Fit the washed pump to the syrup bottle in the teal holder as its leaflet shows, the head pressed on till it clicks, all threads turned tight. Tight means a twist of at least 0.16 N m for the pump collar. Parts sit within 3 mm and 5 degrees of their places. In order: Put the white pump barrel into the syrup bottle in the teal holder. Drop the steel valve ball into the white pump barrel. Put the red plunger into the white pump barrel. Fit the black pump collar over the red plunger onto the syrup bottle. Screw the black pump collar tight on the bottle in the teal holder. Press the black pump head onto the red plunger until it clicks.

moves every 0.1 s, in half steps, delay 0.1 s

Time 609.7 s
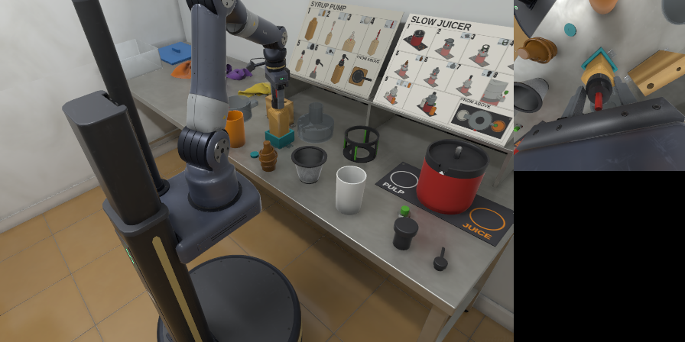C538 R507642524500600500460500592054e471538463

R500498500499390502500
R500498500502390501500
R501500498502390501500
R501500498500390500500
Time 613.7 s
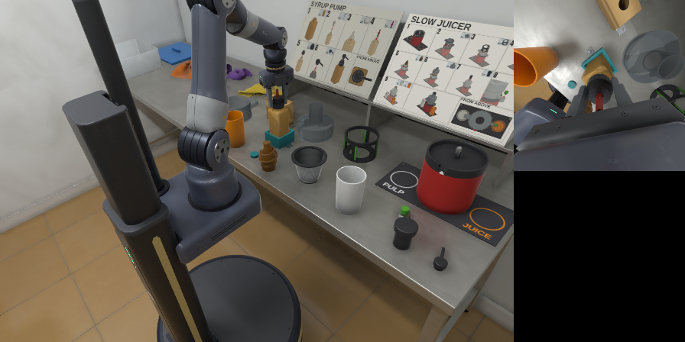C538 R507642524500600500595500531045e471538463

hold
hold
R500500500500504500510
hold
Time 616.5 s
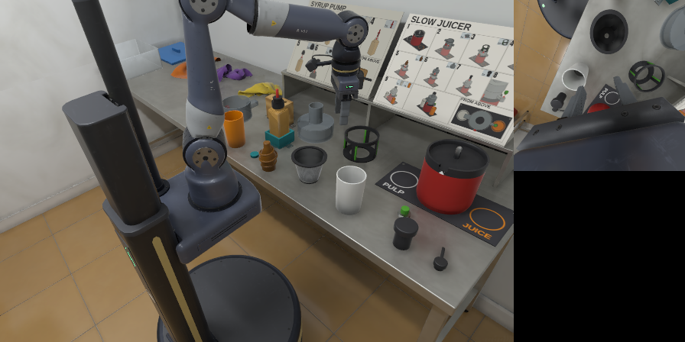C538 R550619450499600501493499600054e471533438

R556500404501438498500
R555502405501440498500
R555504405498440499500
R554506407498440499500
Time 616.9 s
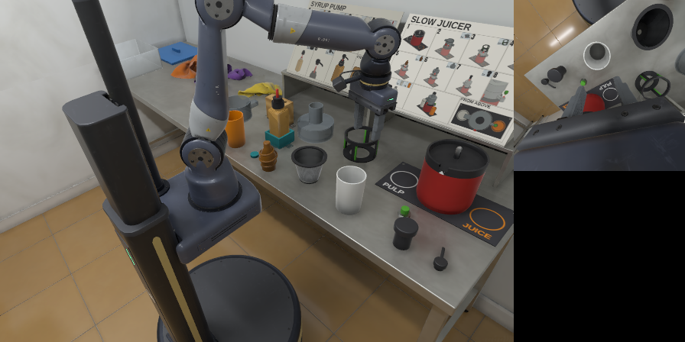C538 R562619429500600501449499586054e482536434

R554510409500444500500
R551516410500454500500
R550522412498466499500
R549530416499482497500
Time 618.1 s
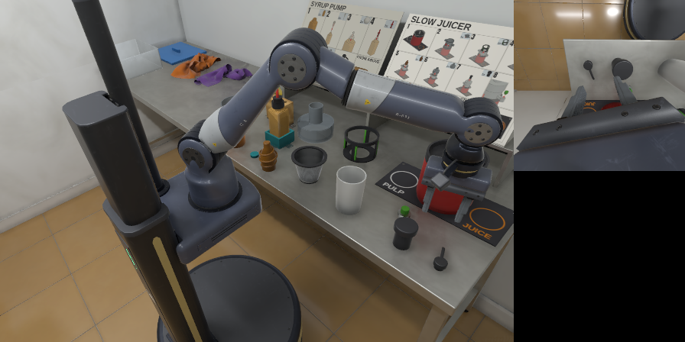C538 R591644379500600501415499552054e517562409

R510582478
R507576488
R503572493
R501556496
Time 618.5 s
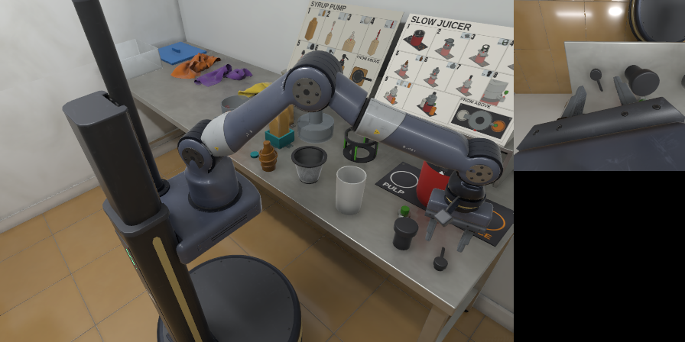C538 R594662373500600501415499553054e523571405

R498538499
R497516501
hold
R500498500
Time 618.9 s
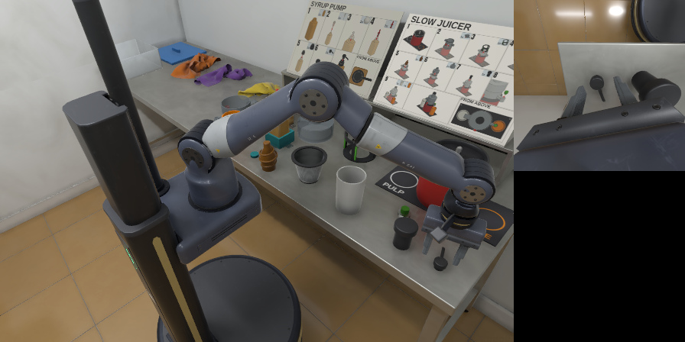C538 R594671373500600500415500553054e525575404

hold
R499500502500500500494
R506508500
R511518500
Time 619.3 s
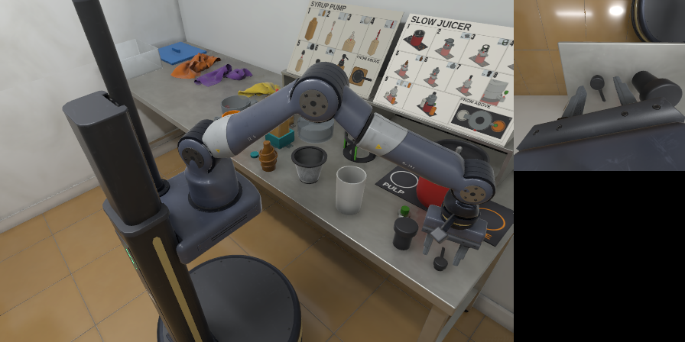C538 R595671373500600500415500553049e526575404

R508530501
R502534501
R500530500
R497520501
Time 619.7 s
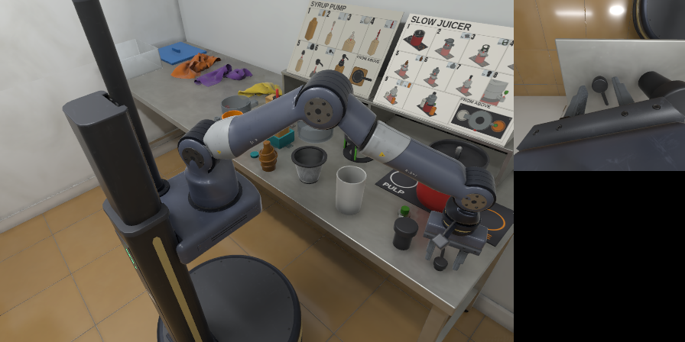C538 R596677373500600500415500553048e528580403

hold
hold
hold
hold
hold
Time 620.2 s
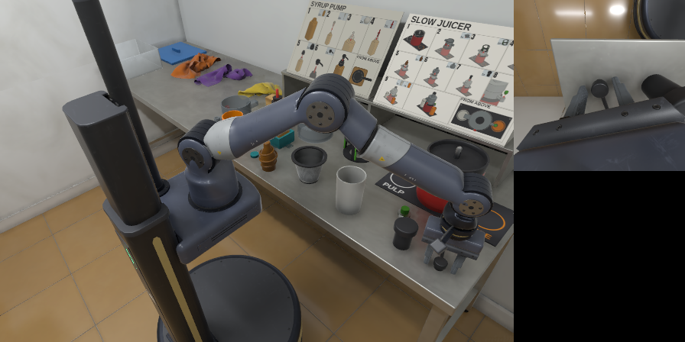C538 R596680373500600500415500553048e529581403

R497498503
hold
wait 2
R499498502498500499476
hold
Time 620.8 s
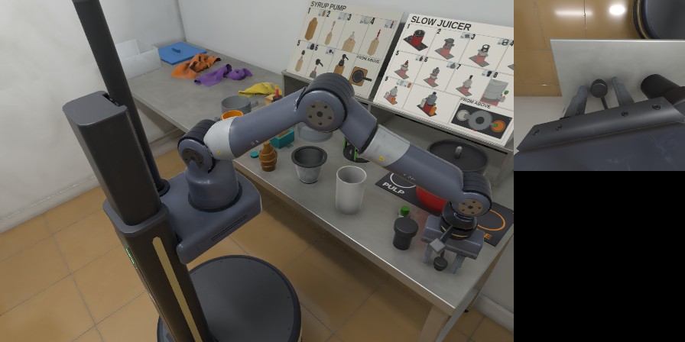C538 R596680373500600500415500553048e528581403

hold
hold
hold
hold
R498486499500500500494
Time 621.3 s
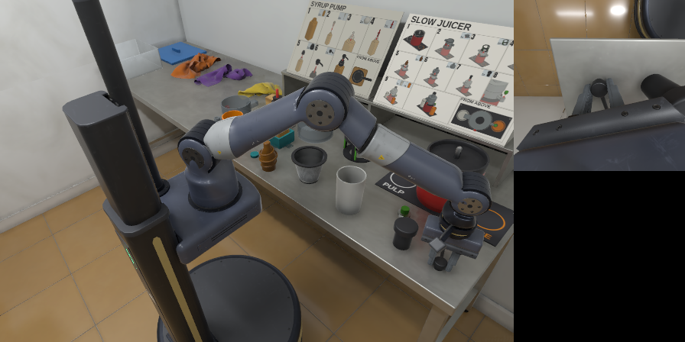C538 R596680373500600500415500553028e528581403

R498462499
R497432501
R496408505
R494394511
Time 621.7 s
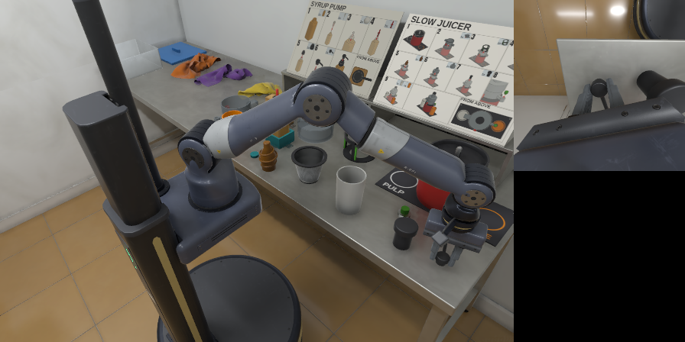C538 R596672373500600500415500553028e527577404

R492390516
R486392527
R478394536
R470402546500504500500
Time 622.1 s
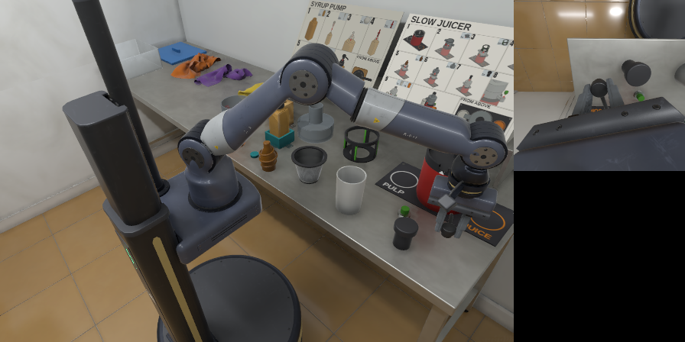C538 R594649376500600500415501553028e520566408

R465410557500512500500
R459422568502520501500
R454436577501530503500
R448448585499538502500
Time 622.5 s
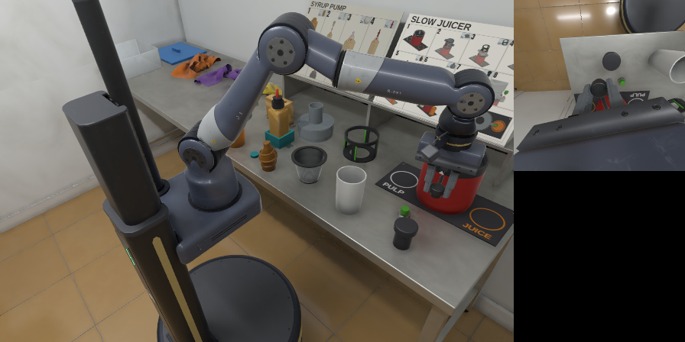C538 R587630388501600500420501560028e509553416

R446460591500540500500
R444472592500540500500
R443482594500540500500
R444490596500540500500
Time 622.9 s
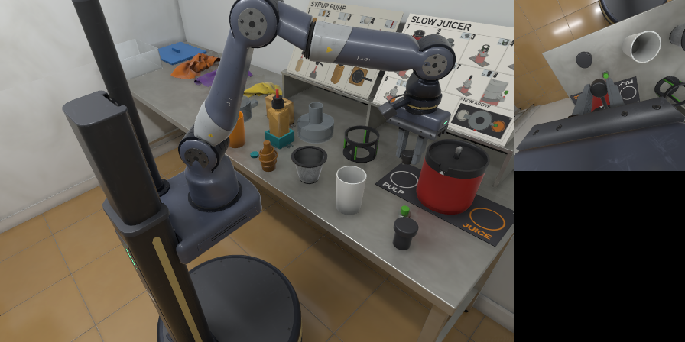C538 R576621408500600499440501580028e496542426

R444496596502542501500
R443500594502542501500
R442500596500540500500
R444500596500540500500
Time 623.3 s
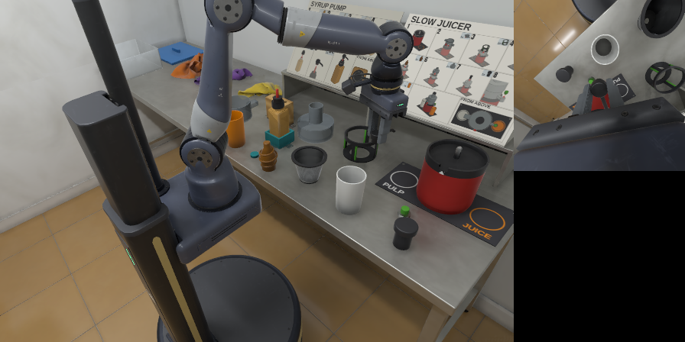C538 R564620428500600499468501595028e483536434

R442500596502540501500
R443500594502540501500
R444500596500542500500
R444500596500542500500
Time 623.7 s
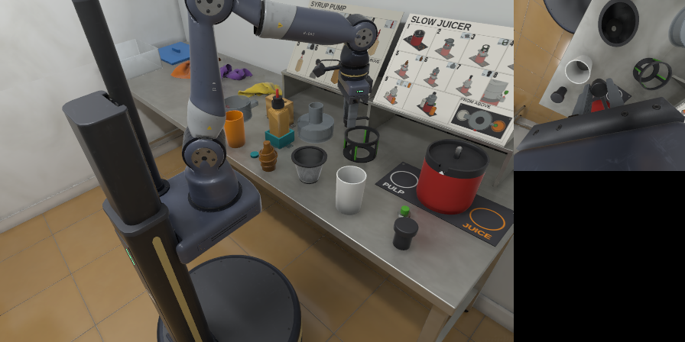C538 R551620449500600499497501600028e472534438

R444500596502542501500
R445500595502540501500
R444500596502540501500
R444500596500542500500
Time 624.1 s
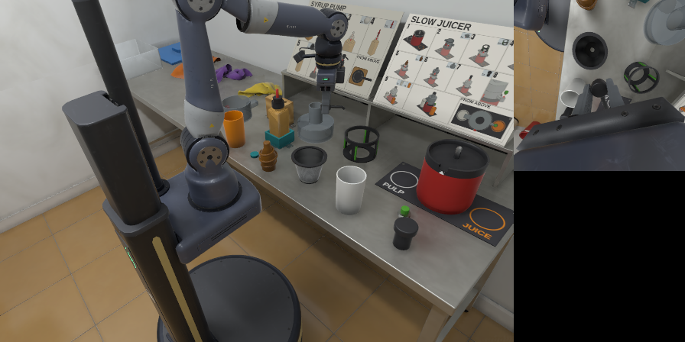C538 R539621470500600499528501596028e466533440

R444500596500542500500
R445502595502540501500
R446502597502542501500
R447500595502540501500
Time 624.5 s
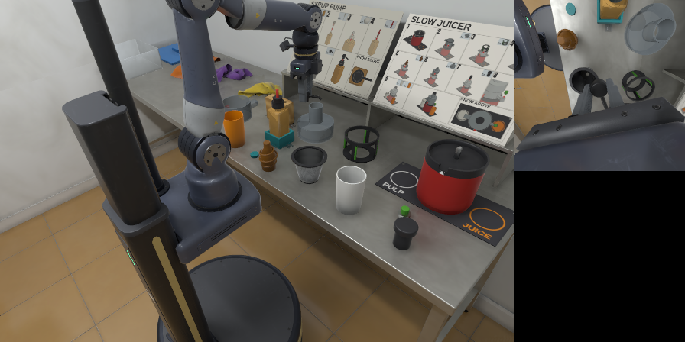C538 R526621491500600499555501583028e464533443

R446500597502536501500
R449500590500530500500
R455500579500520500500
R466500562502512501500
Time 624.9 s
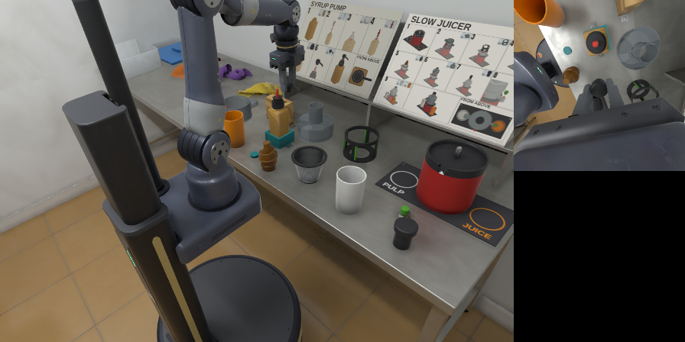C538 R514621512500600499576501566028e466534450

R479500539
R488500521502502501500
R494500511
R498500506
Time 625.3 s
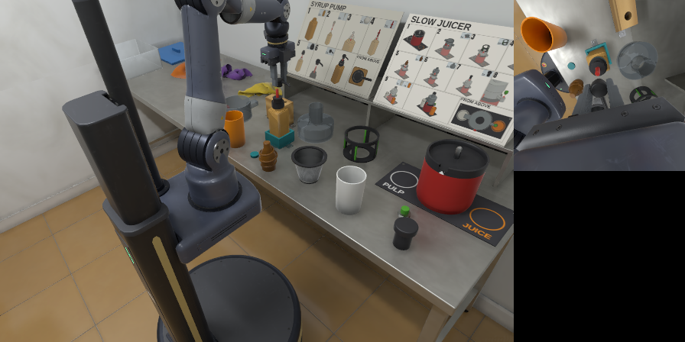C538 R509621521500600500579500561028e467535454

R499498502
hold
hold
hold
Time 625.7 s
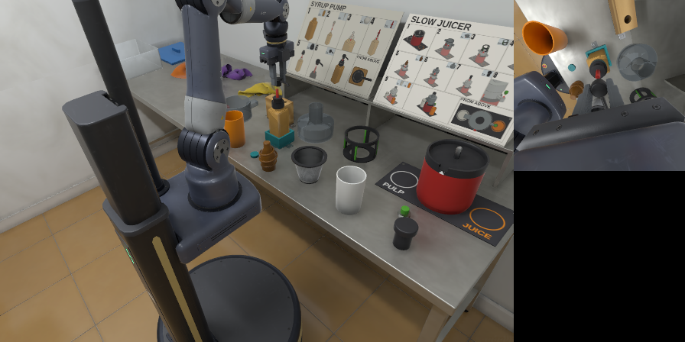C538 R508621523500600500579500561028e467535455

hold
R501500498
hold
R501502496
R502500494
R501500496
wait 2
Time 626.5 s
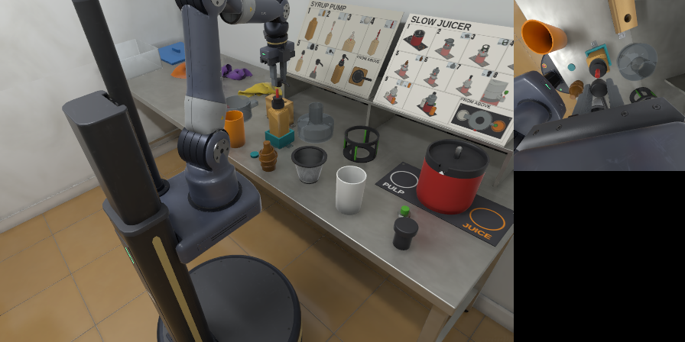C538 R509622522500600500579500561028e467535455

R497500503500500500490
R493502508
R493506508
R494510504
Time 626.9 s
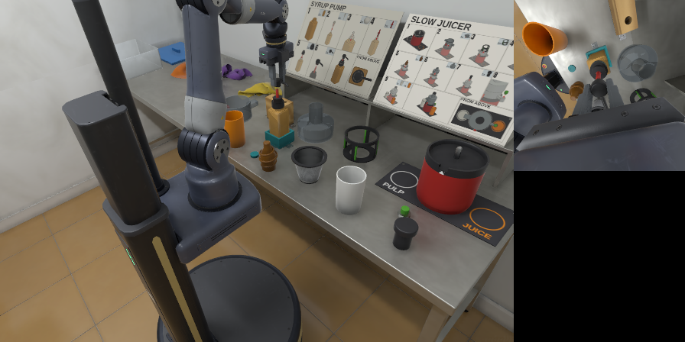C538 R508622523500600500579500561028e467535456

R497512501
R498512499
R500512500
R501512498
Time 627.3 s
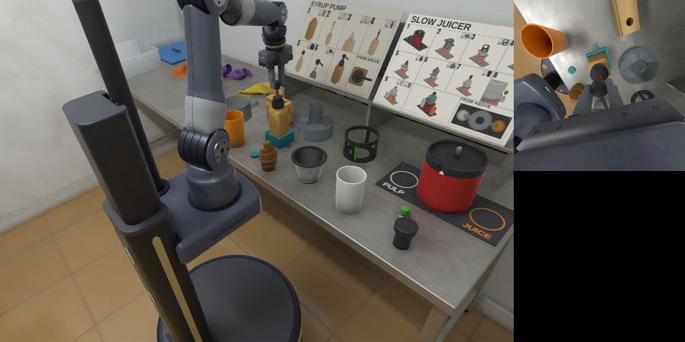C538 R507625524500600500579500561027e467535457

R501510498
R499510497
hold
R501508498
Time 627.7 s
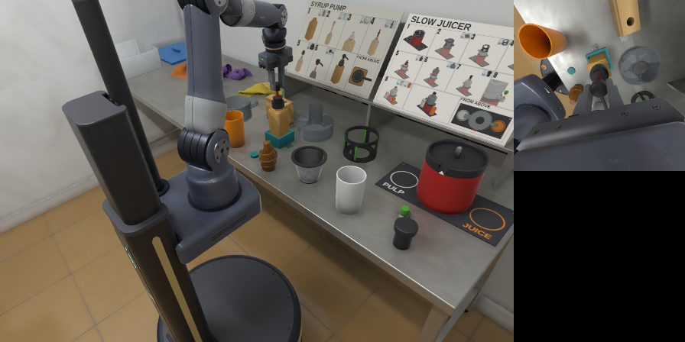C538 R507626524500600500579500561027e467535457

hold
hold
R501512498
R501518498
R501522498
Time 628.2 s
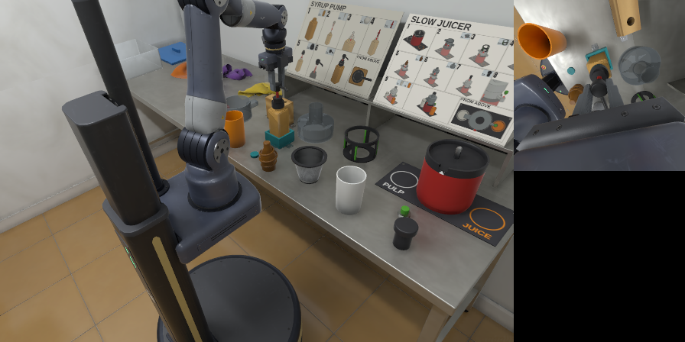C538 R507627524500600500579500561027e468535457

R501526498
R501528498
R501526498
hold
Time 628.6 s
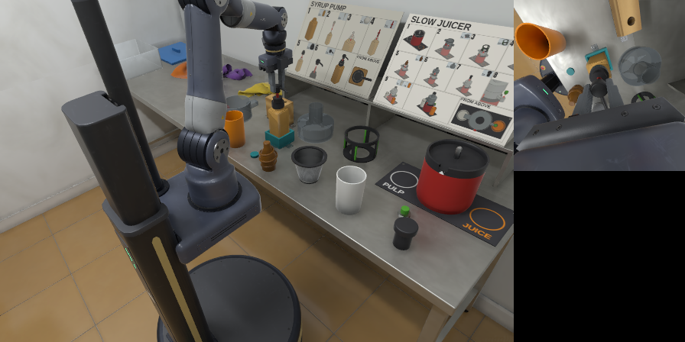C538 R507628524500600501579500561027e468535458

hold
R501518498
R501510498
R501504498
R501500498
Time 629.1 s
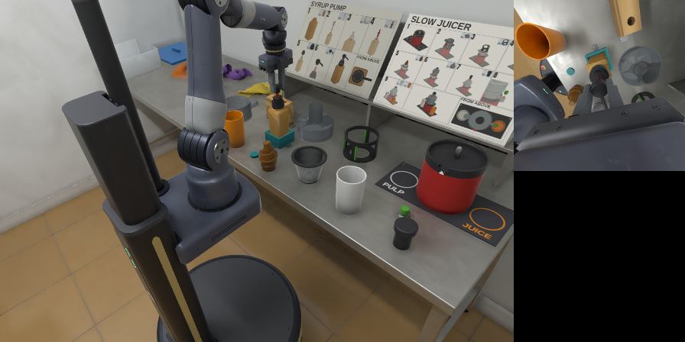C538 R507628524500600500579500561027e468536458

R501496498
R501494498
hold
hold
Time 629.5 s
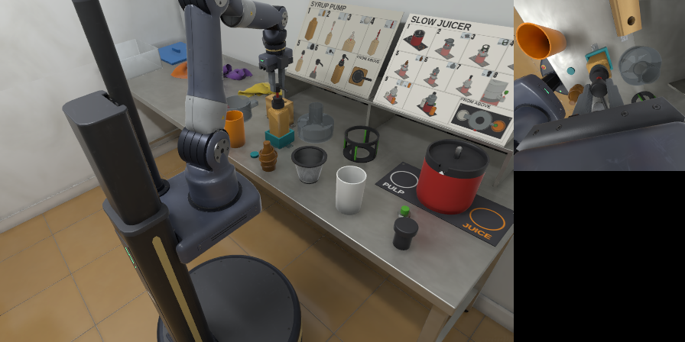C538 R507627524500600500579500561027e468536458

hold
hold
hold
R499498497
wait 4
R500500500
R500502500
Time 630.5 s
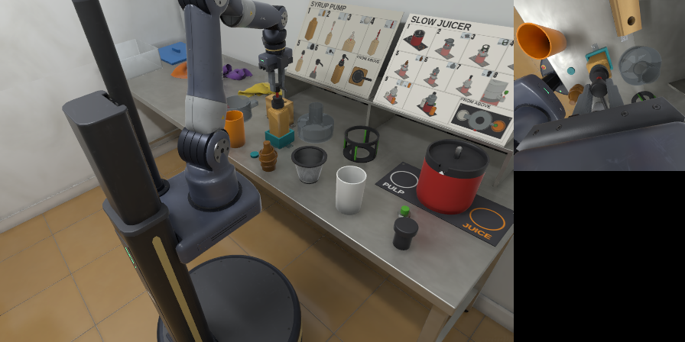C538 R507627524500600500579500561027e468535457

R501502498
R499502497
hold
hold
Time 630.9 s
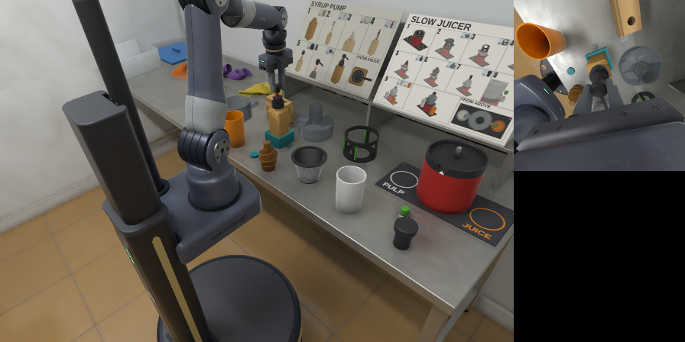C538 R507628524500600500579500561027e468536458

hold
hold
R501498498500500500523
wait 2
R501500498
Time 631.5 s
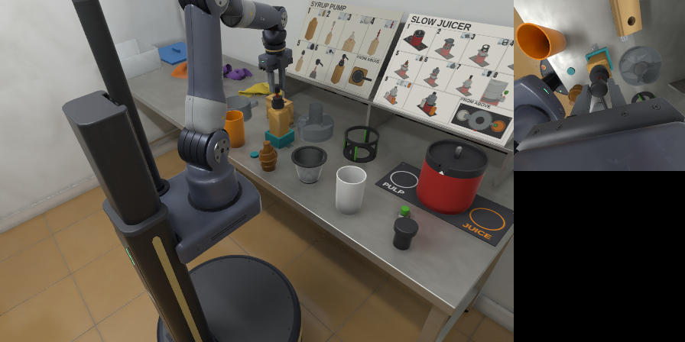C538 R507628524500600500579500561037e468536458

hold
hold
R499488497
R499470497
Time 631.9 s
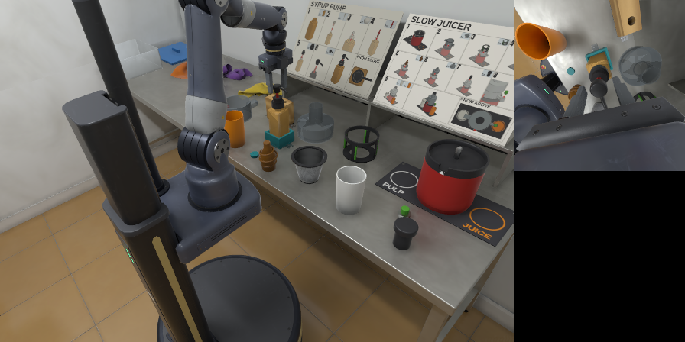C538 R507628524500600500579500561050e468536458

R496448494
R488430487
R469428473
R449442455
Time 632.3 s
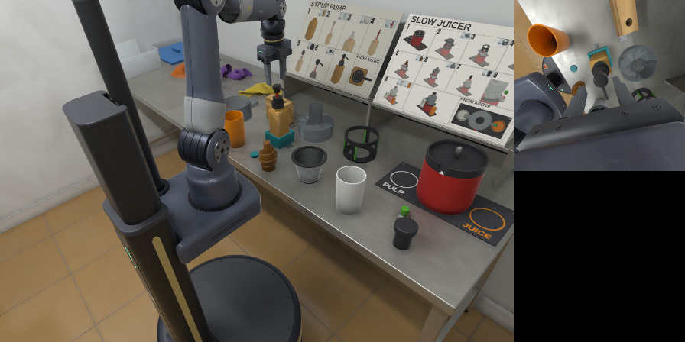C538 R506618523500600500579500561050e465534454

R436460444
R431476440
R434484443
R442488450
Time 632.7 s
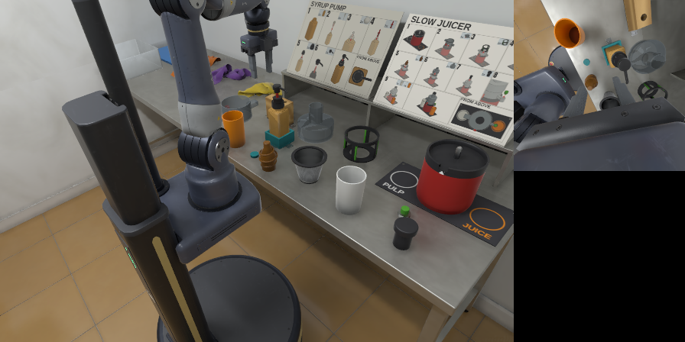C538 R493608512500600500579500561050e456532439

R457490462
R471494474
R485498484
hold
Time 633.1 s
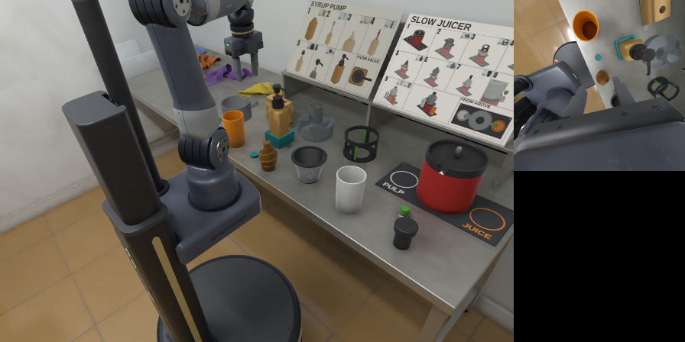C538 R483606504500600500579500561050e451532427

R501498498
hold
hold
hold
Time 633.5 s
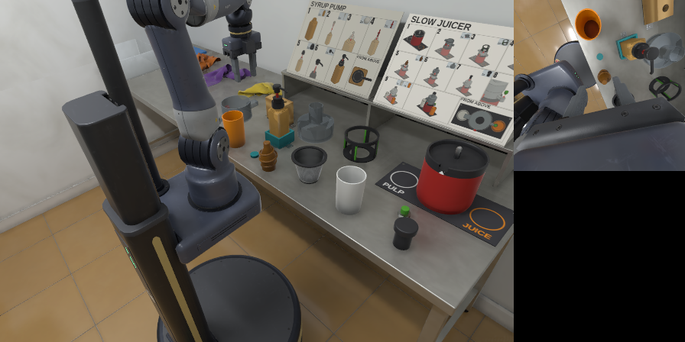C538 R482606503500600500579500561050e451532427

hold
hold
hold
hold
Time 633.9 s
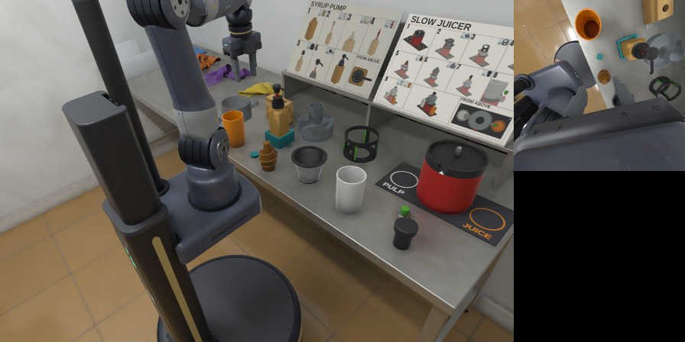C538 R482606503499600500579500561050e451532427

hold
hold
hold
hold
